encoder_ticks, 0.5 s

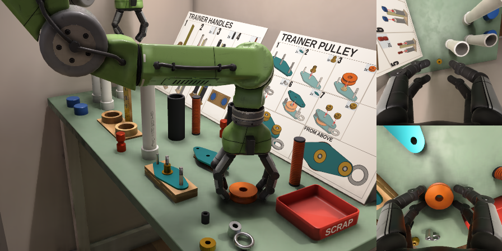R joints -10 16 5 63 148 102 165, 515 -118 17, 0 0 -100, 99 -10 0, 57, tips 18 -37 147, 18 37 147, -18 37 147, -18 -37 147. L joints 64 4 39 67 123 147 70, 286 592 193, 1 -4 -100, -98 -20 0, 36, tips 18 26 147, 18 -26 147, -18 -26 147, -18 26 147. Torso joints 814. Base. Camera 325 -807 455, 10 92 -39, 99 -11 0
1930,2231,2106,2767,3736,3204,3921,57,18,-37,147,18,37,147,-18,37,147,-18,-37,147,2771,2093,2494,2811,3444,3715,2842,36,18,26,147,18,-26,147,-18,-26,147,-18,26,147,814,0,0,2048

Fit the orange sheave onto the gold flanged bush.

1930,2232,2104,2764,3738,3200,3923,21,18,-15,142,18,8,140,-18,9,141,-18,-10,140,2771,2093,2494,2811,3444,3715,2843,36,18,26,147,18,-26,147,-18,-26,147,-18,26,147,814,0,0,2048
